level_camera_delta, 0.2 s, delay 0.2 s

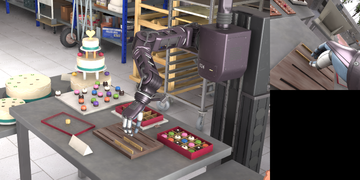R 16 764 1497, 0 100 0, -76 0 -66, 14, tips 12 26 105, 20 53 105, 5 53 105, -8 34 55, -18 33 50. Base. Camera 828, 1 37 93, 100 -3 0

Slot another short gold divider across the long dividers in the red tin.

R499512489500503501501t500500500i500500500m500500500r500500499l500500500
